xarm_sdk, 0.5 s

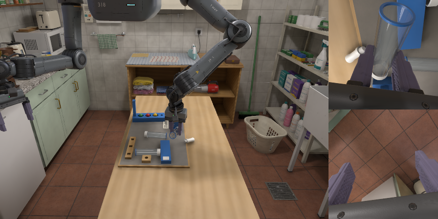R 474 -299 244, 8 12 -99, 94 -34 4, 94. L 196 286 101, -9 1 -100, -8 -100 -1, 30. Base. Camera 1124 403 687, -88 -16 -45, -19 98 0
right.set_servo_cartesian([474.2, -298.8, 243.8, 177.8, -8.3, 70.4])
right.set_gripper_position(850)
left.set_servo_cartesian([196.2, 286.3, 101.1, -179.7, 5.4, -4.5])
left.set_gripper_position(274)
base.move(0.0, 0.0, 0.0)

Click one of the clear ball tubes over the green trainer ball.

right.set_servo_cartesian([474.7, -299.3, 244.1, 177.8, -8.3, 70.4])
left.set_servo_cartesian([133.6, 208.1, 113.9, -180.0, -8.8, -16.7])
left.set_gripper_position(184)
base.move(0.0, -0.1, 0.0)
